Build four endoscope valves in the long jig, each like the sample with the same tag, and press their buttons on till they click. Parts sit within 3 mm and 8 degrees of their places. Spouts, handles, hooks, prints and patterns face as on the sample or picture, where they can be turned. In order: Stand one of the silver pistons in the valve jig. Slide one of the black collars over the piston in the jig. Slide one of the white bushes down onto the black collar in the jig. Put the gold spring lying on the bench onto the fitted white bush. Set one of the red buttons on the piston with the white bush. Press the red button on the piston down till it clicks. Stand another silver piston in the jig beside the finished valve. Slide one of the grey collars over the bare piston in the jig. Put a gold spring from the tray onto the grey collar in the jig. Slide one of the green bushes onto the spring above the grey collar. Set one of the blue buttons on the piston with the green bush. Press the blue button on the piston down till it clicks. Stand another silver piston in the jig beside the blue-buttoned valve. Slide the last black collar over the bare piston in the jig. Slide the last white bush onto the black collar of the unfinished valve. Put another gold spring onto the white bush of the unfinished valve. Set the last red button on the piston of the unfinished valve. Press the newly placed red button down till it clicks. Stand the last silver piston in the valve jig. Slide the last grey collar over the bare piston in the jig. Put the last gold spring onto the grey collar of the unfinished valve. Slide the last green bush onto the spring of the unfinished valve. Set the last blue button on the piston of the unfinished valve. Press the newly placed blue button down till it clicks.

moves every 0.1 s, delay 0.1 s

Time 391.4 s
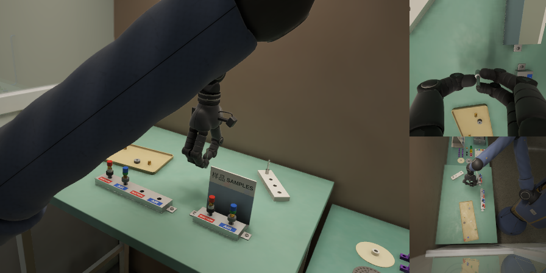C522 R503604456502600500443501418001t500486658i515513660m485508659e514493347

R447499483500497502500e500501495
R447500484499496501500
R447501484499496501500
R449504484500497502500
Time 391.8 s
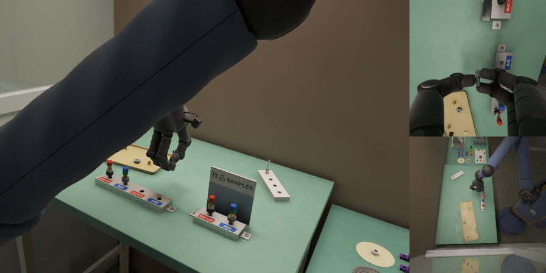C522 R480604449502600500447501415001t500486658i515513660m485508659e513492346

R458511487500497502500
R469517490
R482519495
R494517498
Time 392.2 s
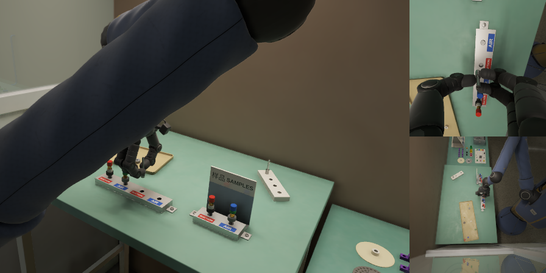C522 R464610443501600500450500413001t500486658i515513660m485508659e515495350

R499510499
hold
hold
hold
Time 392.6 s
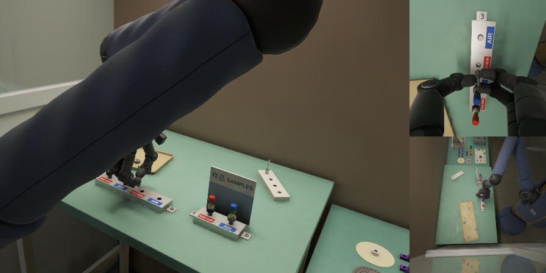C522 R464614443500600500450500413001t500486658i515513660m485508659e517497351

R503500496
R507502493
R507503494
R503503496
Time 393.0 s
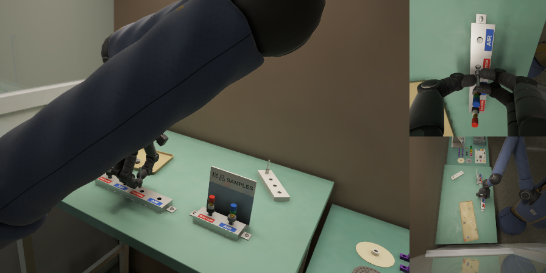C522 R466615442500600500450500413001t500486658i515513660m485508659e518498348

R500502498
R500501499
R499501499
R499501499
